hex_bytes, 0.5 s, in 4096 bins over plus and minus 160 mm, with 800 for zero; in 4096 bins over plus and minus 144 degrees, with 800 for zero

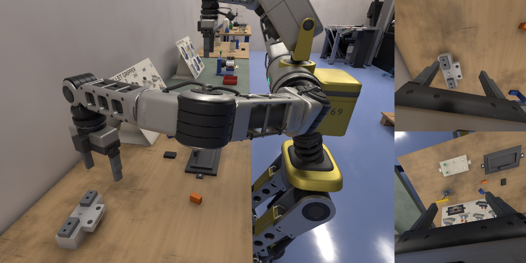R 47 169 984, 0 100 0, -20 0 -98, 110. L -238 365 469, 1 100 0, 87 -1 -49, 92. Base. Camera 507, 0 48 88, 100 0 0

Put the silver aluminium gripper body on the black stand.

8008008008008008000004E7730A827FE8026D329E800800800
